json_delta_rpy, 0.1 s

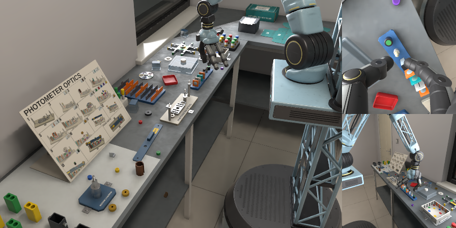R 495 -324 84, -5 5 -100, -69 72 7, 19, tips 0 -22 176, 30 125 157, 0 20 178, -30 125 157. Base. Camera 255 1297 888, 22 -79 -58, -97 -25 -1

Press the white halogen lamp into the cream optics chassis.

{"arm": {"grip": 0.13}}
